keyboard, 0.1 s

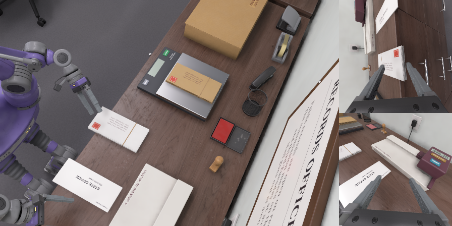R -208 1141 243, 76 64 11, 18 -5 -98, 80. L -184 1231 673, 53 57 -63, -54 80 27, 63. Camera 1274, 8 87 48, 100 -10 0

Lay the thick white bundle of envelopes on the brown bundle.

L> a1 f1
